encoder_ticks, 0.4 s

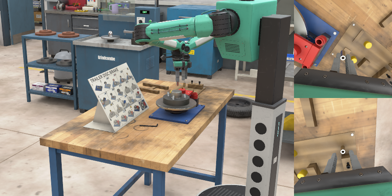R joints 74 41 -105 89 77 -66 38, 590 -247 70, -2 0 -100, 25 -97 0, 36. L joints 81 21 -108 107 74 -71 -51, 467 21 137, 0 -3 -100, 63 -78 2, 15. Torso joints 837. Base. Camera -921 2082 806, 59 -75 -30, -78 -62 0
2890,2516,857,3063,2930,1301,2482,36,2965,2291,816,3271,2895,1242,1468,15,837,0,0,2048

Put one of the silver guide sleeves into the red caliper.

2889,2516,857,3062,2930,1301,2481,36,3009,2411,785,3404,2894,1249,1207,0,837,0,0,2048
